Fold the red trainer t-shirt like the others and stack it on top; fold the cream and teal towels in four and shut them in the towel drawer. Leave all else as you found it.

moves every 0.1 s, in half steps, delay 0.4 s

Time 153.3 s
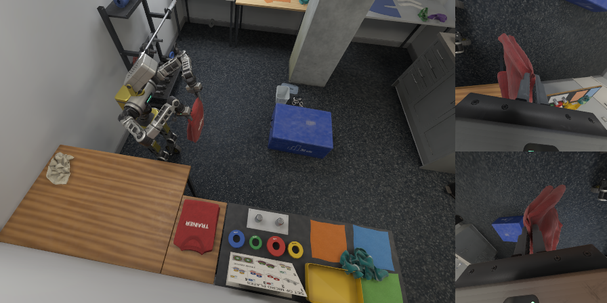C561 R442785475537593509408534521008e381762419 L454785525530593480591466479008e417751604

B503500501
B510500500
B519500500
B527500500
B534500500
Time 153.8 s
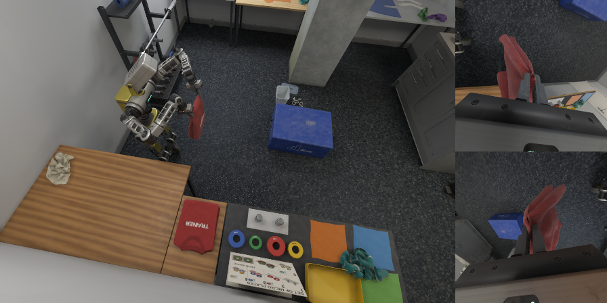C561 R444785480536593511408534518008e384762421 L454785530531593481592466482008e415751607

B541500500
B548500500
B554500500
B558500500
B562500500
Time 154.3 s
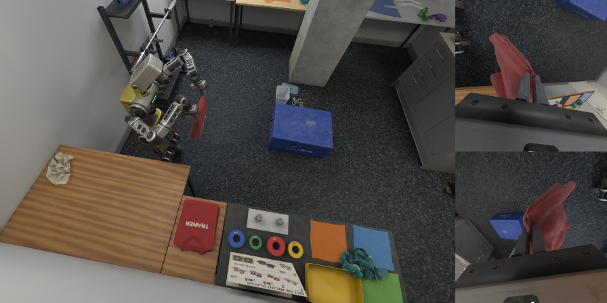C561 R455785477536593511408534518008e395762419 L464785528531593481592466482008e426751605

B566500499
B569500499
B570500500
B571500500
B571500500
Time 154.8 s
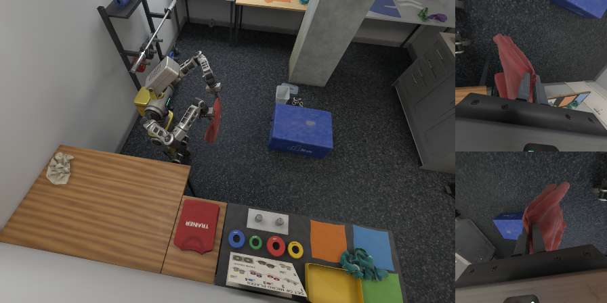C561 R487785471536593511408534518008e431762411 L497785521531593481592466482008e462751597

B570500500
B567500500
B564500500
B561500500
B557500500
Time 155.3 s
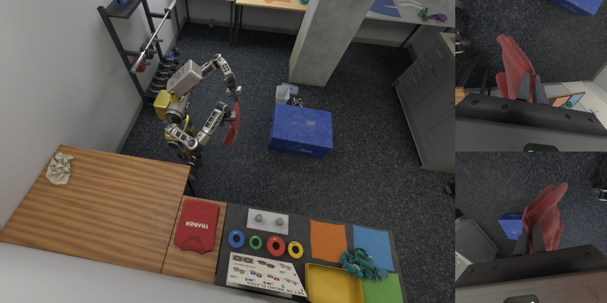C561 R526785463536593511408534518008e469762404 L535785513531593481592466482008e500751590

B551500500
B545500500
B539500499
B532500499
B524500500
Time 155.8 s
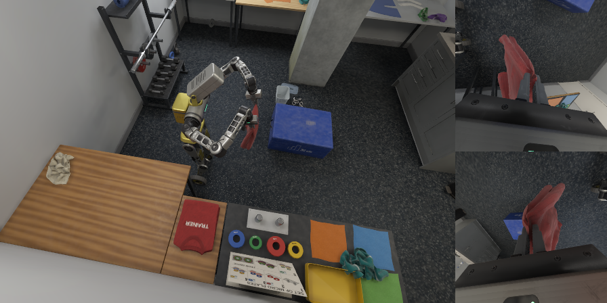C561 R556785457536593511408534518008e495762399 L566785507531593481592466482008e527751584

B515500500
B507500500
B503500498
B502500494
B504500487
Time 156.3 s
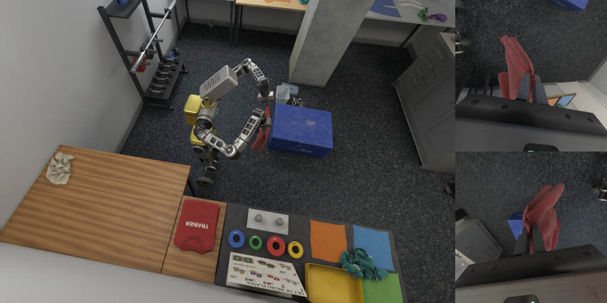C561 R576785453536593511408534518008e516762394 L586785503531593481592466482008e548751580

L501500498 B506500480
R499500497 B509499473
L499500497500500500500 B511499467
B513500461
B514500455
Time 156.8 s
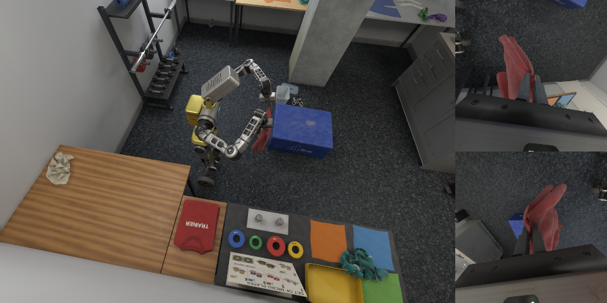C561 R577785450537593510408534521008e514762392 L588785499531593480592466480008e553751576

R500500500 B516499449
B517499444
B519499439
L501500498 B520499434
R498500499500502500500 B522499430
